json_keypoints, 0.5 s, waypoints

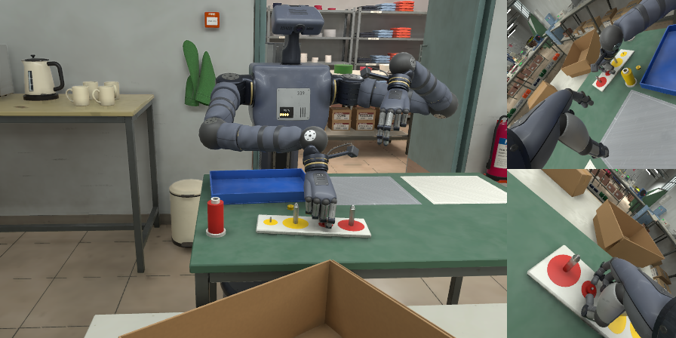R 670 -37 10, 0 0 -100, 100 -5 0, 11, tips 18 29 107, 18 63 108, 6 45 63, -10 42 56, -22 42 51. L 483 188 191, 0 0 -100, -86 52 0, 85, tips 15 4 124, 23 -94 126, 6 -98 125, -10 -40 66, -21 -39 60. Base. Camera 1583 -347 465, -94 13 -31, 13 99 1
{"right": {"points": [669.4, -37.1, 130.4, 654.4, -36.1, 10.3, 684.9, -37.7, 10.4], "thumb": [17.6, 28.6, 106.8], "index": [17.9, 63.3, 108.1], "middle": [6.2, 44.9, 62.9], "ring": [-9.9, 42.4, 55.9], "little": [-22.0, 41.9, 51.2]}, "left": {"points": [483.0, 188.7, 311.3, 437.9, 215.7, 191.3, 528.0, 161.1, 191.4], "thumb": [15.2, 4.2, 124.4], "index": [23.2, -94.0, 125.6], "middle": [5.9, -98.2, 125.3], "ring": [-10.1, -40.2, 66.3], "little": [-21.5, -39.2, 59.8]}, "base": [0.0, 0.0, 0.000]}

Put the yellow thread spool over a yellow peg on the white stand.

{"right": {"points": [660.3, -69.9, 184.0, 642.2, -69.4, 64.0, 679.1, -69.9, 64.1], "thumb": [16.6, 24.4, 106.3], "index": [16.9, 69.9, 107.6], "middle": [6.2, 43.0, 72.5], "ring": [-9.8, 40.3, 63.5], "little": [-21.7, 39.9, 56.7]}, "left": {"points": [510.8, 82.3, 272.6, 477.9, 103.4, 152.6, 543.5, 60.9, 152.6], "thumb": [15.2, -10.6, 124.3], "index": [23.8, -82.6, 125.6], "middle": [6.3, -84.7, 125.3], "ring": [-10.2, -40.3, 66.6], "little": [-21.2, -39.3, 59.9]}}
